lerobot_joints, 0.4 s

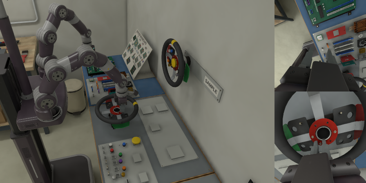R joints -10 30 31 85 1 34 -167, 473 -111 967, 1 1 -100, 5 100 1, 15. L joints 37 13 18 112 0 36 23, 334 393 1063, 1 0 -100, 87 -50 1, 46. Torso joints 785. Base. Camera 247 -1178 1951, 23 76 -61, 96 -28 2
{"right_j1.pos": -10.4, "right_j2.pos": 29.6, "right_j3.pos": 31.1, "right_j4.pos": 84.7, "right_j5.pos": 0.6, "right_j6.pos": 33.8, "right_j7.pos": -167.0, "right_grip.pos": 16, "left_j1.pos": 36.9, "left_j2.pos": 13.1, "left_j3.pos": 17.5, "left_j4.pos": 112.3, "left_j5.pos": 0.3, "left_j6.pos": 36.5, "left_j7.pos": 22.8, "left_grip.pos": 49, "t1.pos": 785.3, "forward.pos": 0.0, "left.pos": 0.0, "turn_left.pos": 0.0}

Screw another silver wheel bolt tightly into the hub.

{"right_j1.pos": -10.1, "right_j2.pos": 29.7, "right_j3.pos": 30.9, "right_j4.pos": 84.8, "right_j5.pos": 1.3, "right_j6.pos": 33.9, "right_j7.pos": -120.8, "right_grip.pos": 0, "left_j1.pos": 36.9, "left_j2.pos": 13.1, "left_j3.pos": 17.5, "left_j4.pos": 112.4, "left_j5.pos": 0.3, "left_j6.pos": 36.5, "left_j7.pos": 22.8, "left_grip.pos": 49, "t1.pos": 785.3, "forward.pos": 0.2, "left.pos": -0.2, "turn_left.pos": 0.0}
